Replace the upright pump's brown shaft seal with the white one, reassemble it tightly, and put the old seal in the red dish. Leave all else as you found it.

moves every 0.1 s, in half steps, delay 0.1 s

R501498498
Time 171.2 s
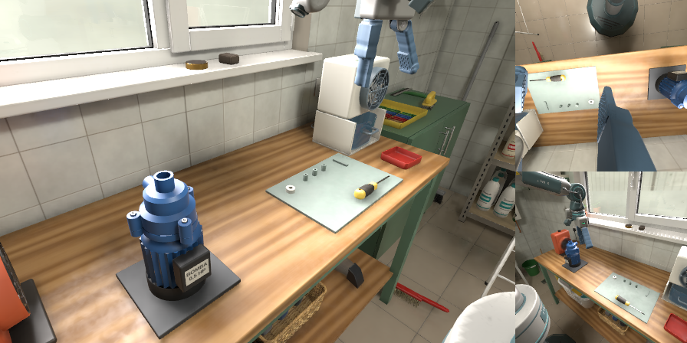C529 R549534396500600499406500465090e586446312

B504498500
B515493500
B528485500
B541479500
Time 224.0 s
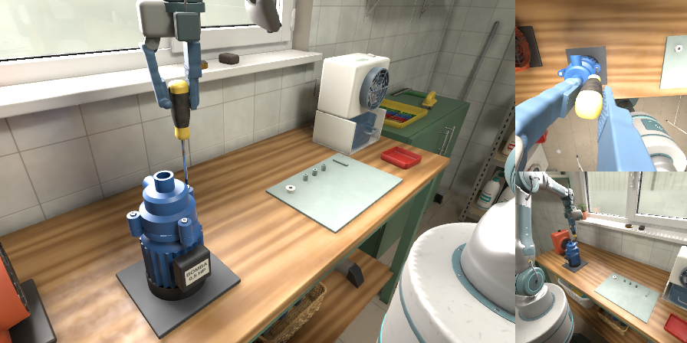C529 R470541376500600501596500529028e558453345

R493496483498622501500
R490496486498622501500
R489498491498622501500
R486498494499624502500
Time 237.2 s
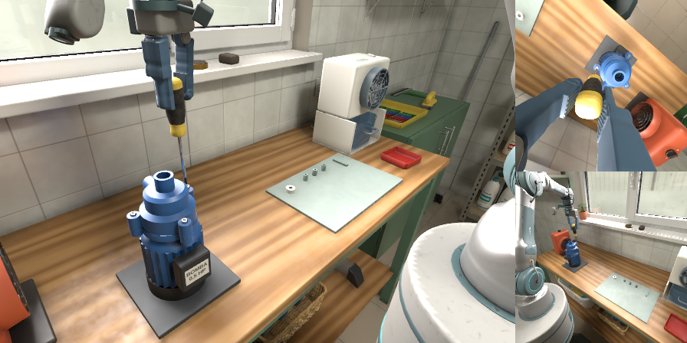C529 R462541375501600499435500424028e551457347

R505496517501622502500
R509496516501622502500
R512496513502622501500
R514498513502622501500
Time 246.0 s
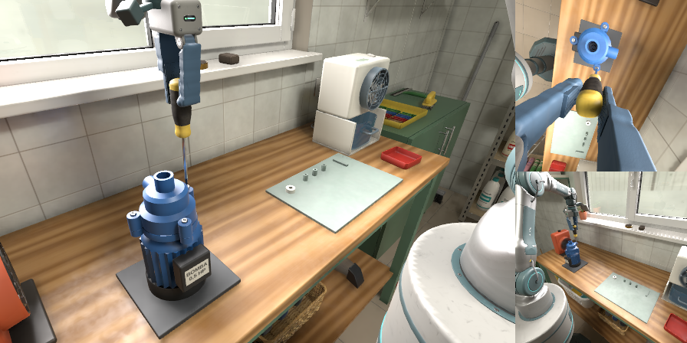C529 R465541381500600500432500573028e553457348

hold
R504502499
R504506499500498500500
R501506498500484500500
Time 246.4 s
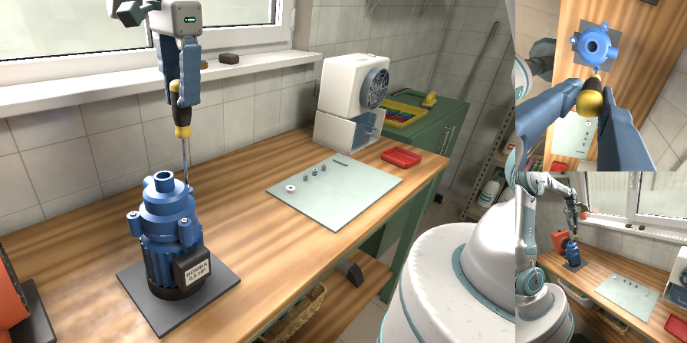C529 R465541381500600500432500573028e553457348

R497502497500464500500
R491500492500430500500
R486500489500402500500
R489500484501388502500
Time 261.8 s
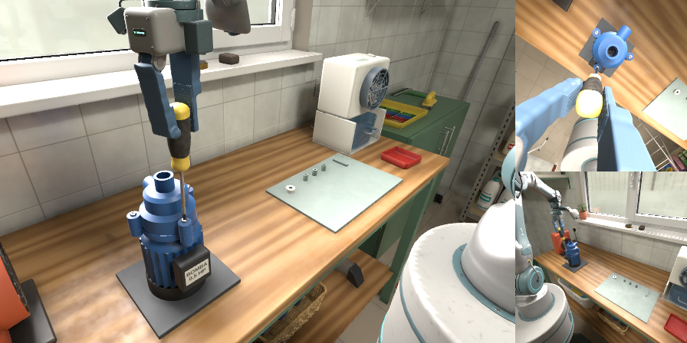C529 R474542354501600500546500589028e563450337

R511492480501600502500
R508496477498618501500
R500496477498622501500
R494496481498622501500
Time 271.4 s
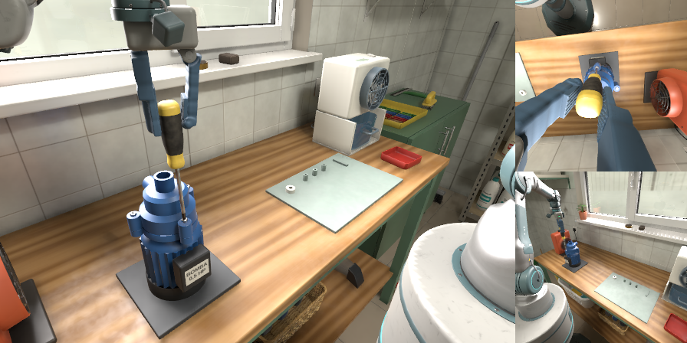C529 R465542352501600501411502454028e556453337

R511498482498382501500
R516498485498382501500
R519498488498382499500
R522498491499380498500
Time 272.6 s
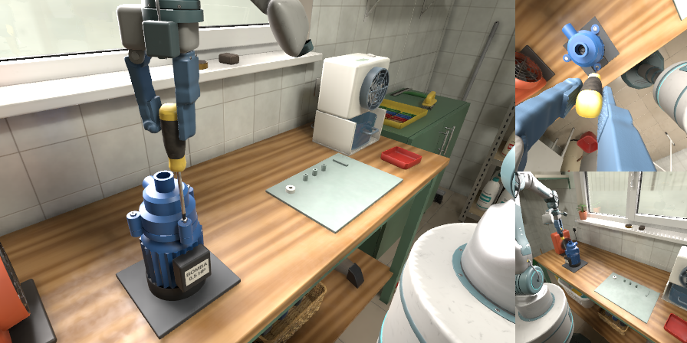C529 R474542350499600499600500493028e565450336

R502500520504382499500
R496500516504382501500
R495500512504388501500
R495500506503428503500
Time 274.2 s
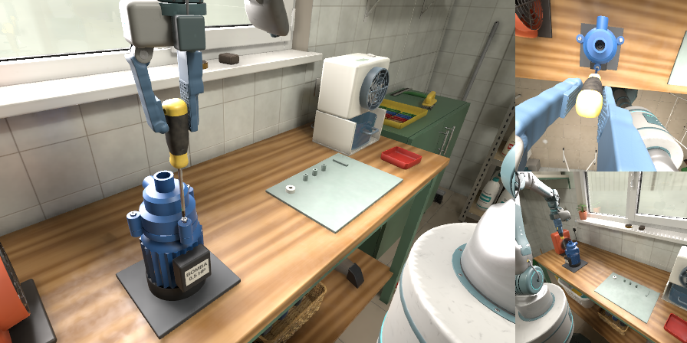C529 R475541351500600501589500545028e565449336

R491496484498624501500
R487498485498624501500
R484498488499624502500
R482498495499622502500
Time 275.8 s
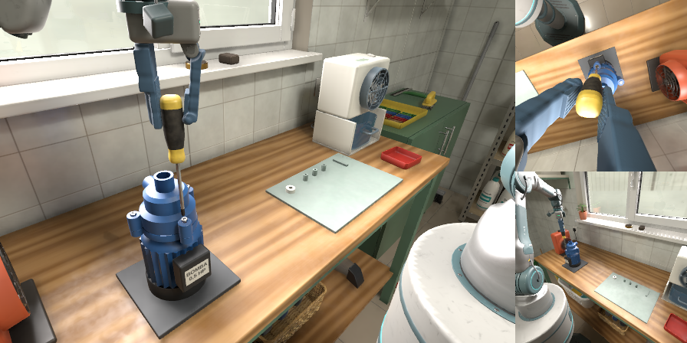C529 R466541355500600499400500497028e557453338

R516500504502596499500
R510498499502558499500
hold
R504498499500502500500
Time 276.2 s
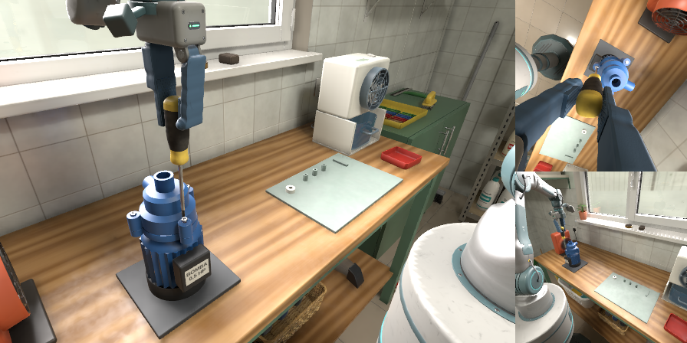C529 R468541356500600500420500560028e559452338

R504498499
R504498499500502500500
R504502499
R504508499500498500500
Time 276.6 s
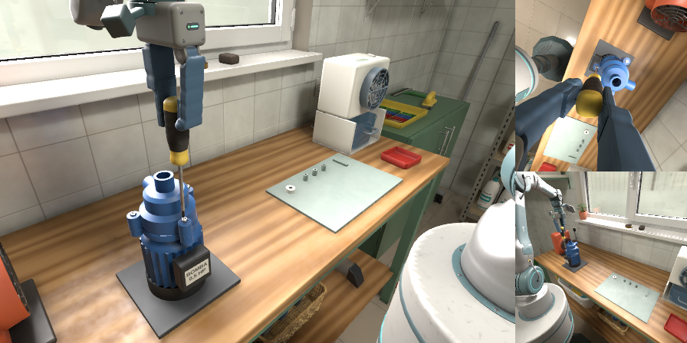C529 R468541356500600500421500561028e559452338

R499506498500484500500
R494502495500464500500
R489500491500428500500
R487500485501398502500
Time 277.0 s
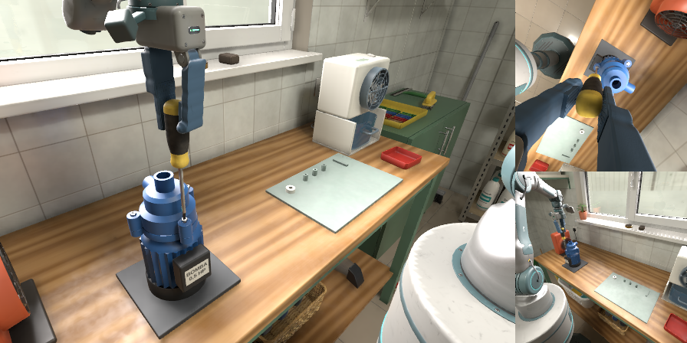C529 R467542356501600500411501546028e557453338

R490500480499382502500
R494500479499380502500
R500500477499380502500
R504500478497380503500
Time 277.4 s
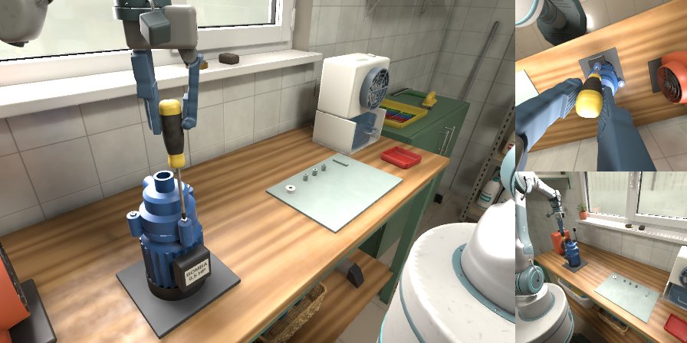C529 R465542352501600501406502465028e556453337

R508500479496380501500
R511500482498380501500
R516500483498380501500
R519500486498380499500
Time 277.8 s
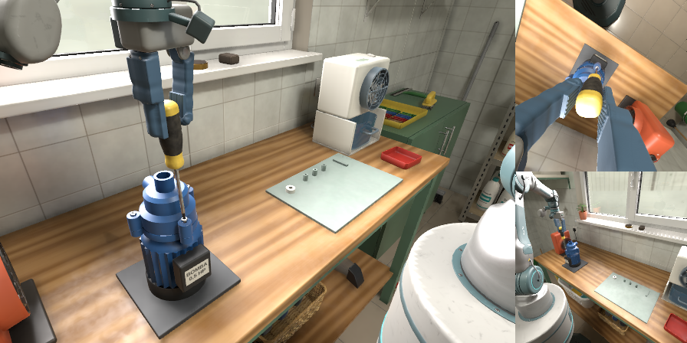C529 R467542349500600501466501406028e559452336

R522500491498380499500
R524500495499380498500
R525500499499380498500
R524500503501380498500
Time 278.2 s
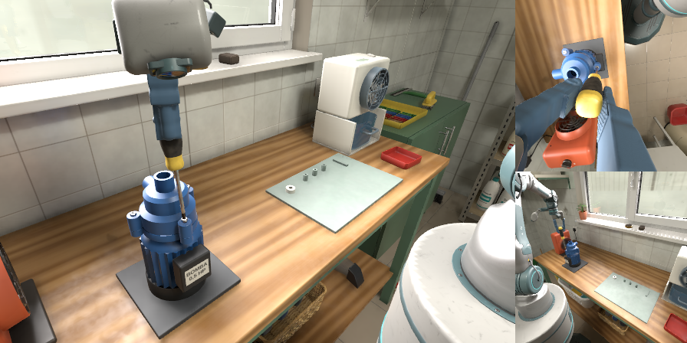C529 R470542347499600500550500413028e563450335

R521500508501380498500
R518500511503380497500
R515500514503380497500
R511500517504380499500
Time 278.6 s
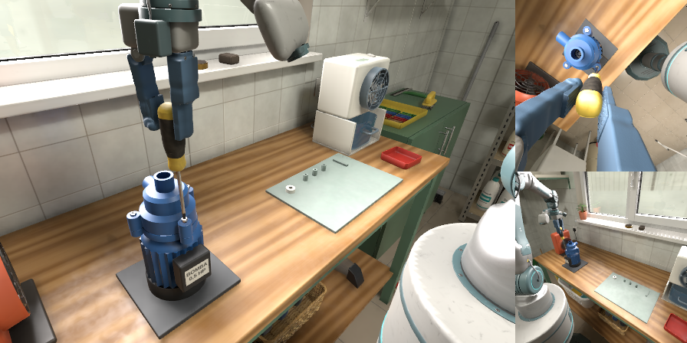C529 R474542349499600499596500472028e564450336

R508500521504380499500
R504500520504380501500
R499500517504380501500
R495500512504388501500
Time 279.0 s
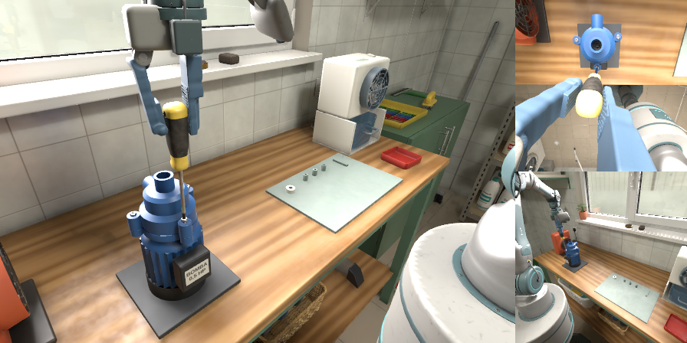C529 R475542353500600498584501555028e564450337

R495500506504430501500
R500500500503474503500
R502500499501496504500
hold
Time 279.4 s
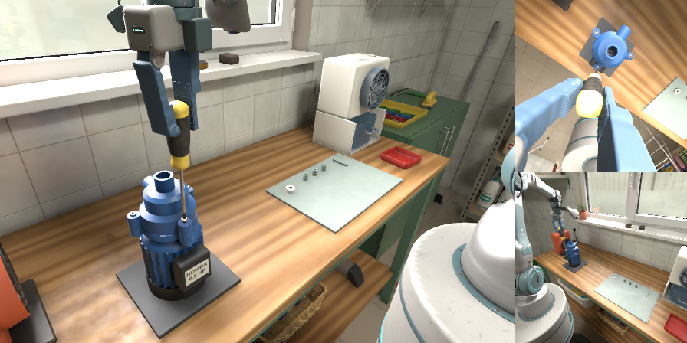C529 R474542354501600500544500590028e563450337

hold
R503492497501510502500
R505486494501524502500
R509486487501562502500
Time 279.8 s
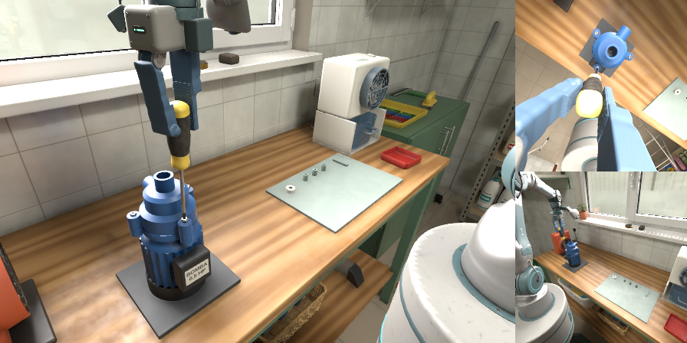C529 R474542354501600499546500589028e563450337

R513492480501600502500
R507496475500620500500
R500496477498622501500
R492498481498622499500
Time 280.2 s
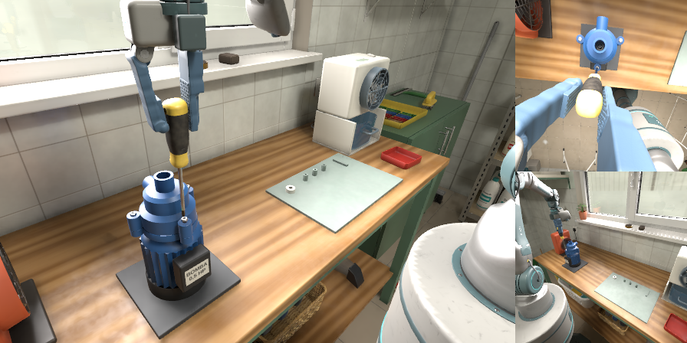C529 R475540351500600501589500545028e566449336

R491498484498622501500
R487496485498624501500
R484496488499624502500
R484496494499622502500
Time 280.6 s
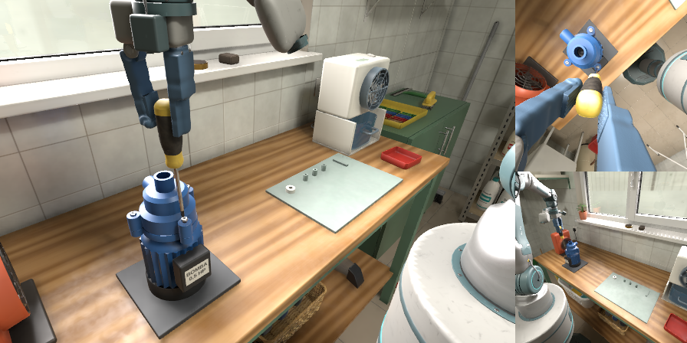C529 R472540348501600500591500459028e563450335

R483498499499622502500
R484496503499624502500
R484498509499624502500
R487496512499622502500
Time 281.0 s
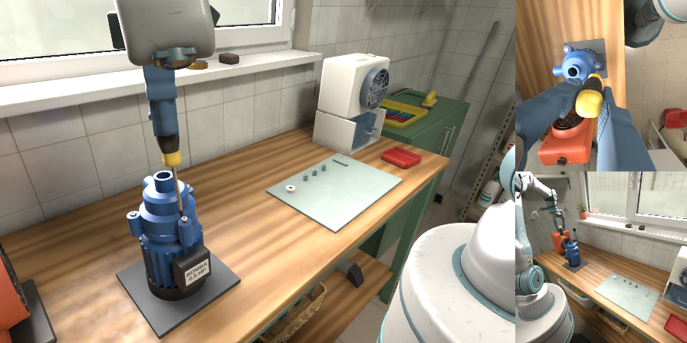C529 R468541348501600500525500403028e560452335

R490496515499622502500
R494496516501624502500
R499498517500624500500
R503496518501622502500
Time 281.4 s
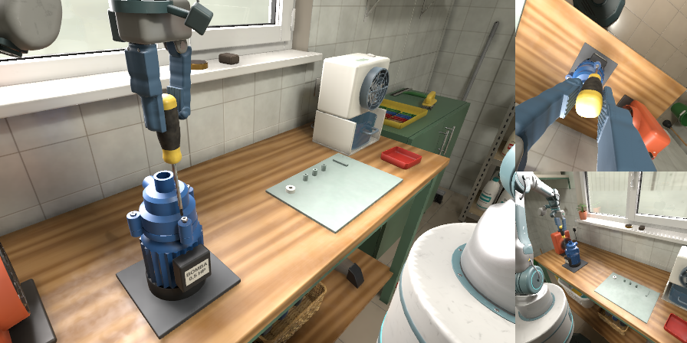C529 R465540351500600499440500420028e557453337

R508496519501622502500
R513496517501624502500
R517496514501622502500
R515498508502612501500
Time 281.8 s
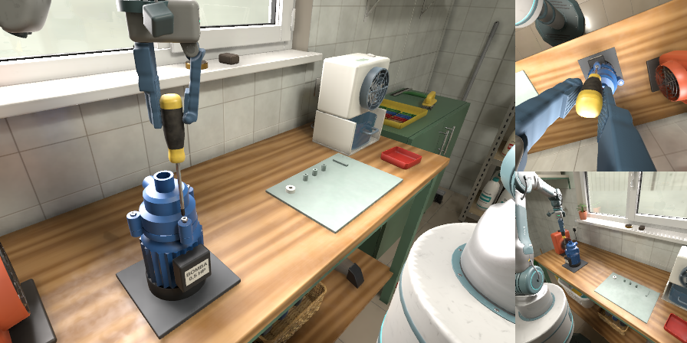C529 R466541355500600499400500497028e557453338

R515500502502594499500
R510500499502558499500
hold
R504496499500504500500
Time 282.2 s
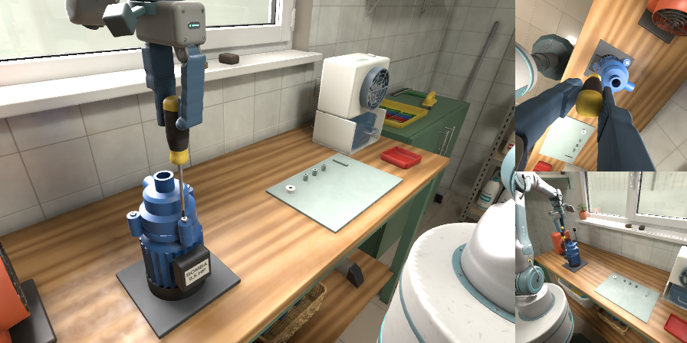C529 R468541356500600500420500559028e559452338

hold
hold
R504504499
R504508499500498500500
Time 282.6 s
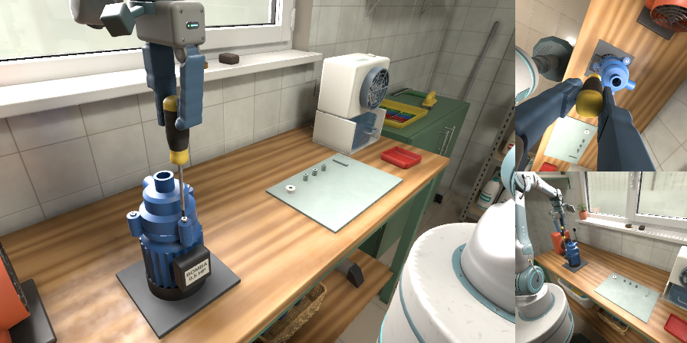C529 R468541356500600500421500561028e559452338

R499506496500484500500
R494502495500464500500
R489500491500432500500
R488500487501402502500
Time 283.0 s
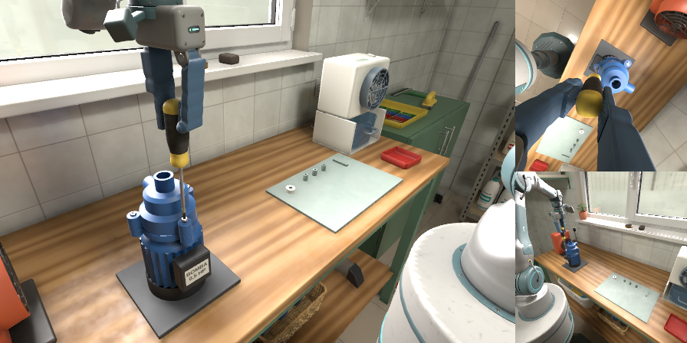C529 R468542356501600500414501551028e558453338

R491500482499388502500
R494500481499386502500
R498500480499386502500
R502500479499384502500
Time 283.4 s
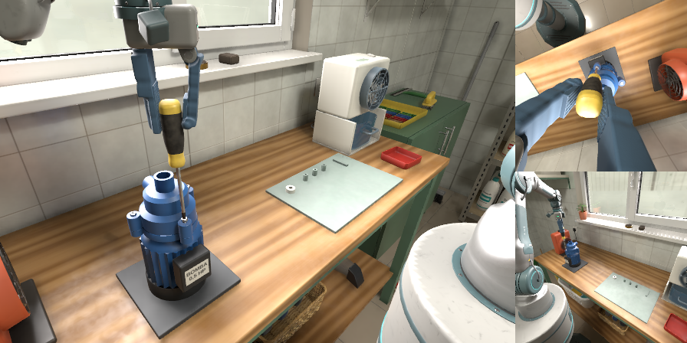C529 R465542353501600501402501479028e556453337

R506500479498384501500
R511500480498386501500
R516500483498386501500
R519500486498386501500
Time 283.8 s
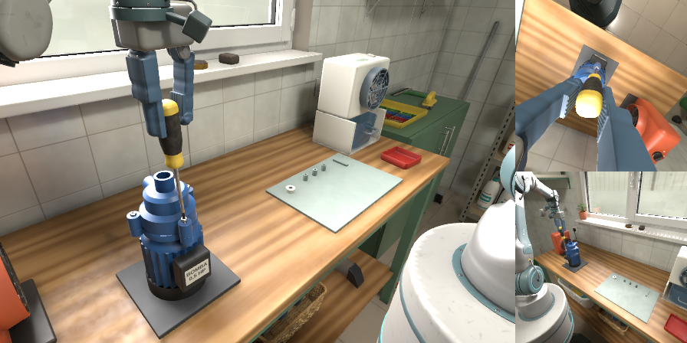C529 R466542349500600501459501409028e558452336

R520500490499386498500
R521500492499386498500
R522500498499386498500
R521500502499386498500
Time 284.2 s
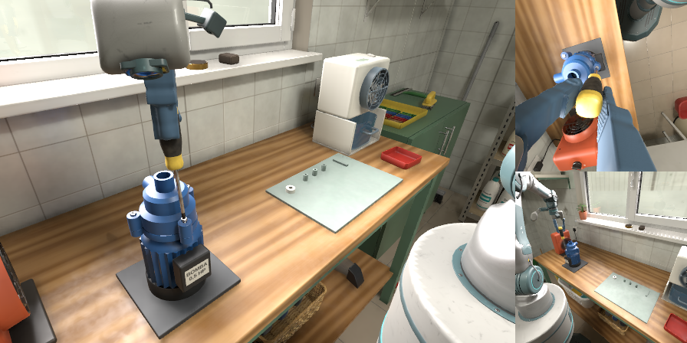C529 R470542347499600500540500408028e562451335

R521500506501386498500
R519500507501390498500
R512500507502410499500
R506500505502436499500
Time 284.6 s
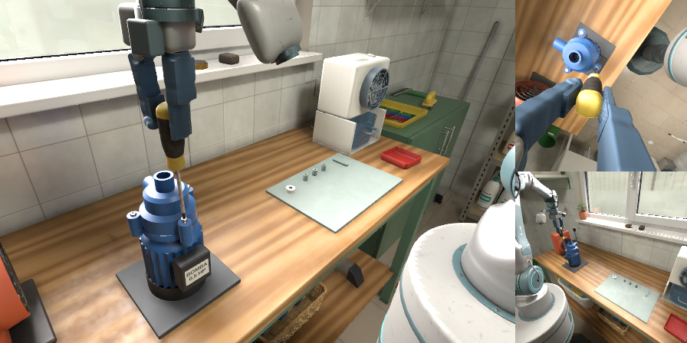C529 R473542348500600499590500457028e564450335

R502500501502466499500
hold
R502500499
hold
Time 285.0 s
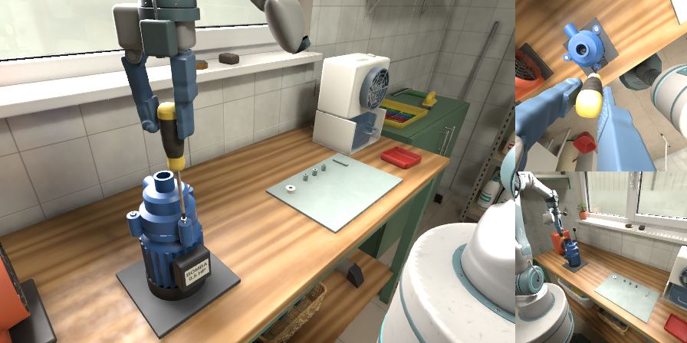C529 R473542349501600500599499486028e564450336

R502498499501500502500
R502492499501496502500
R502486501501492502500
R504484499
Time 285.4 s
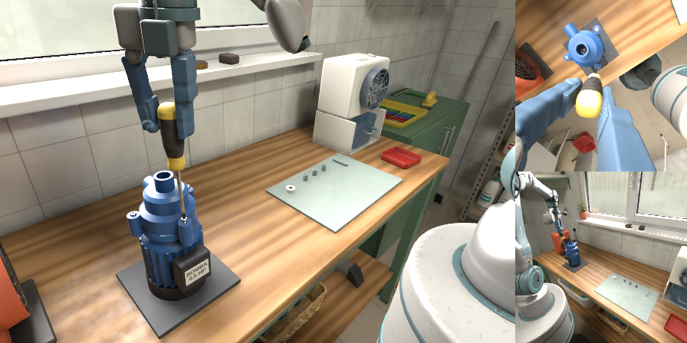C529 R473542349501600499599499487028e564450336

R503488497501506502500
R497492490501546502500
R490494486500586500500
R482496482500608500500
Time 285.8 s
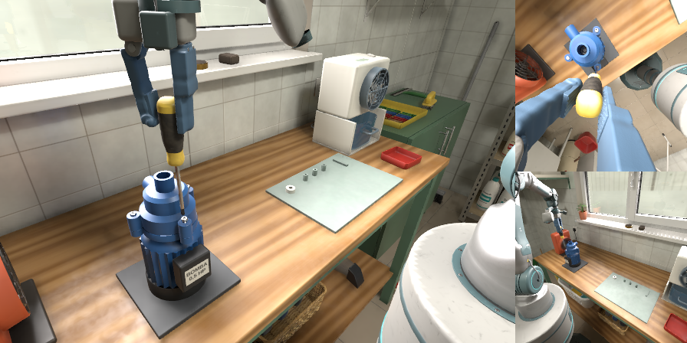C529 R473540349500600500595500469028e564450335

R475496480498610501500
R472494481499612502500
R468492482499612502500
R464492485499612502500
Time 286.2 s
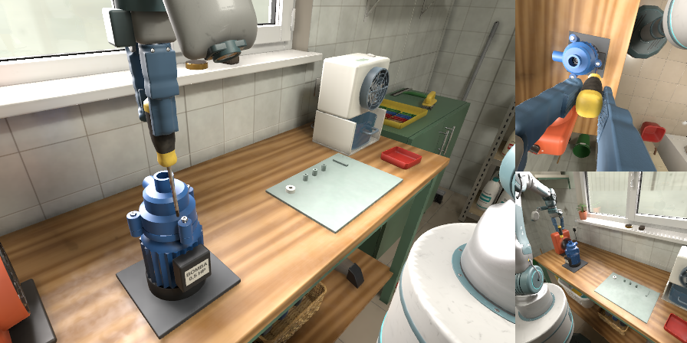C529 R468539345500600500552500415028e560451335

R460492491499612502500
R458494498499612502500
R456496505499612502500
R456498513501612502500
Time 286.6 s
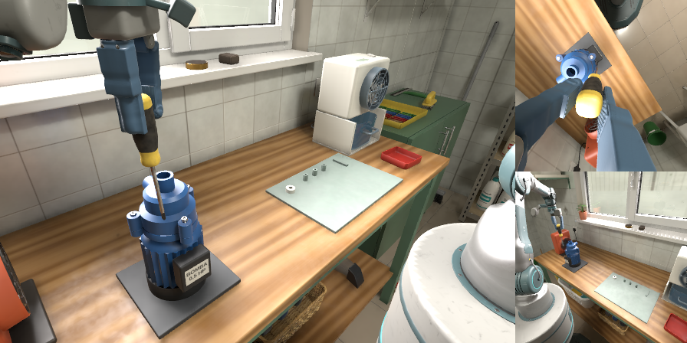C529 R459539344501600500473500404028e552455335

R460498520501612502500
R464498525501612502500
R471500529501612502500
R479502533501612502500
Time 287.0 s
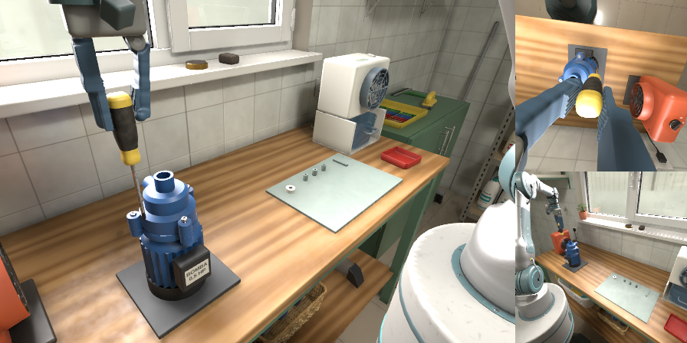C529 R449539348501600499407500463028e542461338

R488504537501612502500
R496504535501612502500
R501502531501612502500
R507500525502612499500
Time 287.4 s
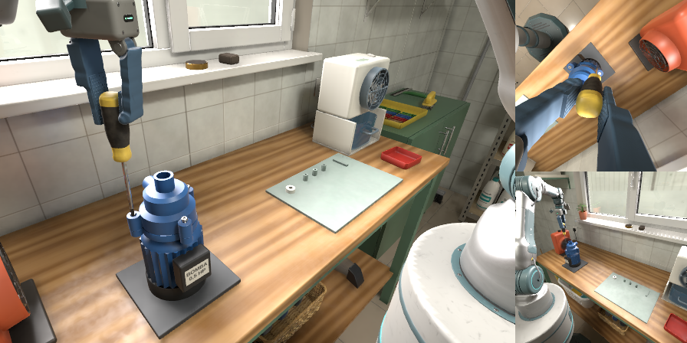C529 R446540356500600499409500542028e540463341

R512502519502610499500
R514502511500610500500
R516498506500604500500
R513498500500566500500
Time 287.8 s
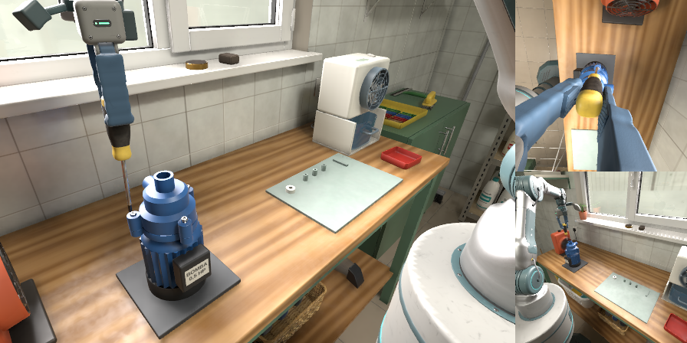C529 R447541360500600499458500591028e541463342

R508500498502526499500
hold
hold
hold
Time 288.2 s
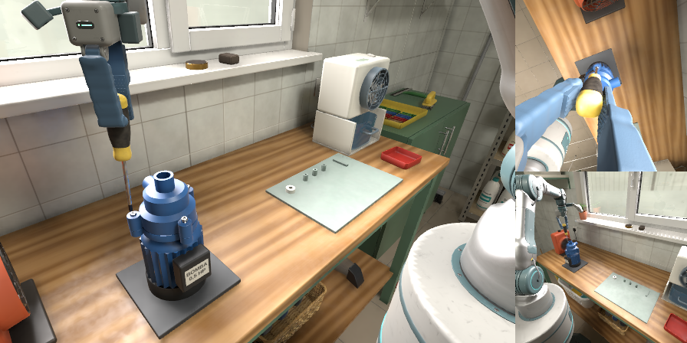C529 R448542360500600500487500599028e541462342

hold
R506504500
R506510500
hold
